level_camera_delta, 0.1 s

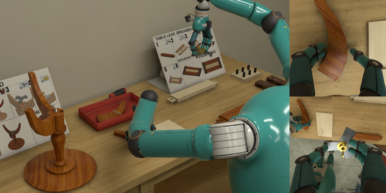R 237 746 1869, -1 100 0, 67 1 74, 53, tips 0 -34 145, 12 37 147, -12 36 147. L -7 1094 1722, -16 95 26, 86 0 51, 64, tips 0 41 145, 12 -40 146, -12 -41 147. Base. Camera 1122, 1 46 89, 100 -1 0

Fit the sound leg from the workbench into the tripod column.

R500499500500500500485t500516496i500485497m500486497 L500507501500500500501t500501500i500500500m500499500 B500500500
